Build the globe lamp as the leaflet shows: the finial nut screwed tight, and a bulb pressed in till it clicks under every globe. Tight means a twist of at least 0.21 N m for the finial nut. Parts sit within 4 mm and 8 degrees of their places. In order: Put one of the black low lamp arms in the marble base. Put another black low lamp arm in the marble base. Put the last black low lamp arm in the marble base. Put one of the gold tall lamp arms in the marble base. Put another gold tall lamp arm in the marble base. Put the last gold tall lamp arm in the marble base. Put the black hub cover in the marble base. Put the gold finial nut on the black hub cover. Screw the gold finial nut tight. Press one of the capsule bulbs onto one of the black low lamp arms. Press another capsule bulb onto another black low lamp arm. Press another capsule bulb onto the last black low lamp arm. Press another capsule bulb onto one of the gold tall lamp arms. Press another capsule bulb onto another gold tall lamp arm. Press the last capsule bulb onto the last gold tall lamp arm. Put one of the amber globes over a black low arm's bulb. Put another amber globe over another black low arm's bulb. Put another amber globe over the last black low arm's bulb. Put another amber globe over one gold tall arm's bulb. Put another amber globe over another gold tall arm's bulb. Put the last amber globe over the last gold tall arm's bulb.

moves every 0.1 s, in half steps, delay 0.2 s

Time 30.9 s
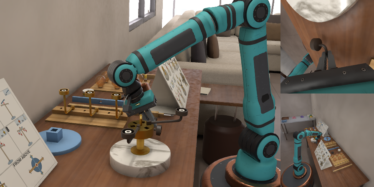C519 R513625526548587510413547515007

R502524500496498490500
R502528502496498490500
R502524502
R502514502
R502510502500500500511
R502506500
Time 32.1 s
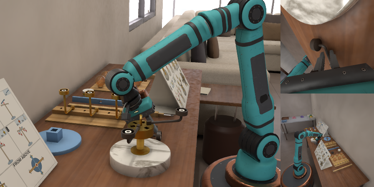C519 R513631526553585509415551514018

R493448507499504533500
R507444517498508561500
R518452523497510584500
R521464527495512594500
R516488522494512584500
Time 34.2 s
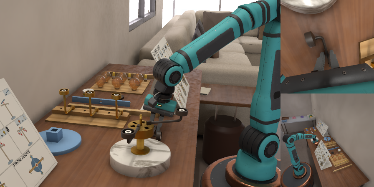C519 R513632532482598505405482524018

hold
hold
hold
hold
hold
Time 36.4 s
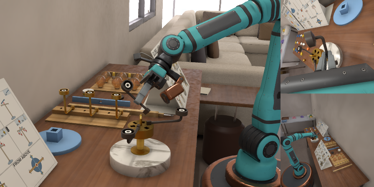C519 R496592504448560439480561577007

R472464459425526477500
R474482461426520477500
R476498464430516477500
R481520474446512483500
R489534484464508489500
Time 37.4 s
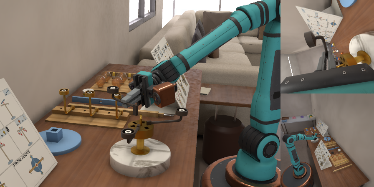C519 R487590492441519422514598514007

R500516500
R499532499500498503500
R499536499
R500528500
R504520502
R504514502
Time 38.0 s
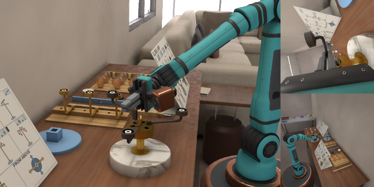C519 R487595492441519422513598514007

R503510500
hold
hold
hold
R501506501
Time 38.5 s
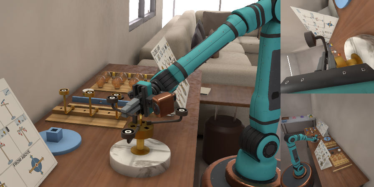C519 R487598492441519421513598514007

R503516500
R503520500
R503518500
hold
R501504501
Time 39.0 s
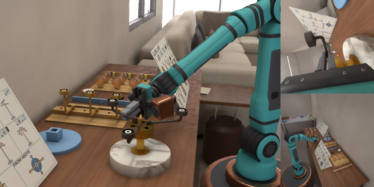C519 R487601492441519421513598514007

hold
hold
R503500500500500500510
R503500500500500500509
hold
hold
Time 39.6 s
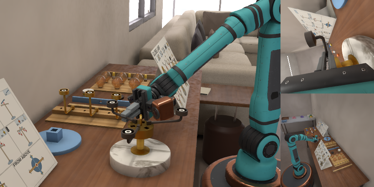C519 R487602492441519421513598514017

hold
hold
R514492517
R525488532503500500500
R530482546508500503500
R524480549520496506503
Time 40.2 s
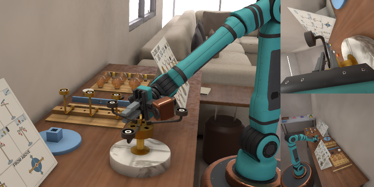C519 R488602494441519421513598514016

R512480552536492512500
R498478558554486518500
R492478561566480519500
R488478565571478520504
R487478567571472519500
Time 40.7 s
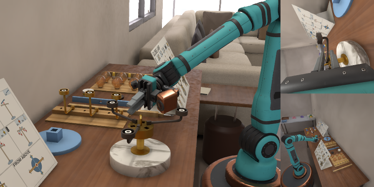C519 R490598505445535425502591541019

R486478569573468520500
R487480573574462517500
R487478579578456517503
R487478583579448514500
R487476586578442511500
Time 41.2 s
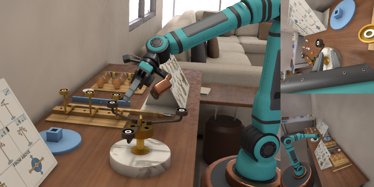C519 R487594520455565439474556579026

R487480590578434506500
R488484592578428501500
R487494595576422494500
R489504596573418489500
R488528595564416483500
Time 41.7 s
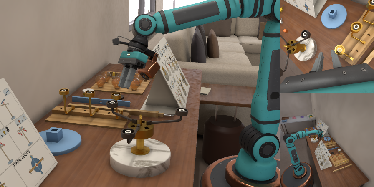C519 R484590539475591467433508573026

R489556591560416478500
R492586578548428478500
R494608556535446480500
R500604534520468486500
R502588516510484493500
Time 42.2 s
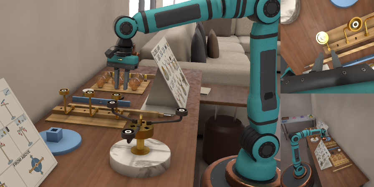C519 R481603557497600498404498527026

R504556507
R504528501502498500500
hold
R502500500
hold
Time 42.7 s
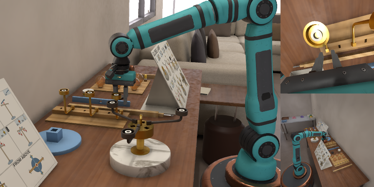C519 R481616559501600503402500520026

hold
R502514502
R504528501498498500500
R502540502
R502540502
R502536502
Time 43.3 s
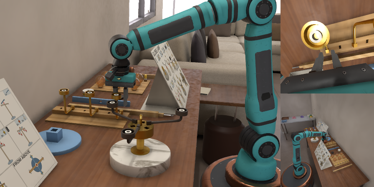C519 R481619560501600503402500519026

R504528501
R504514501
R502504502
hold
R502498502500500500474
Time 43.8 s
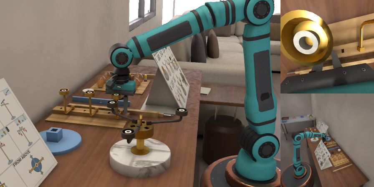C519 R481626560501600502402500519026

hold
hold
hold
hold
hold
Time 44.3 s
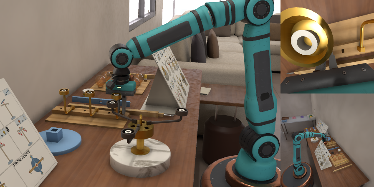C519 R481626560501600502402500519011

R502478500
R504456497
R507434482500494500500
R513426463500488500500
R520426435498478500500
R526426413498470500500
R533428397498466498500
